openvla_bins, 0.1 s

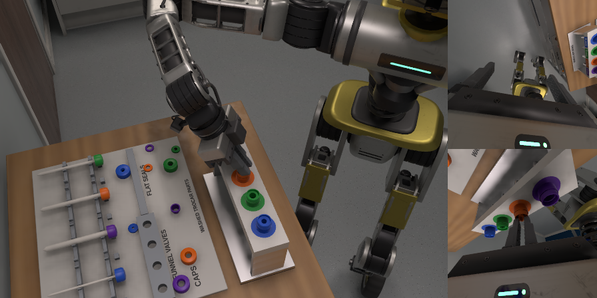R 41 34 920, 50 61 62, 20 -77 61, 9. L 416 -3 672, 0 62 79, -93 -29 23, 110. Base. Camera 910, 0 -62 -79

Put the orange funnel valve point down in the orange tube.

128 128 128 128 128 128 66 128 128 128 128 128 128 255 128 128 128
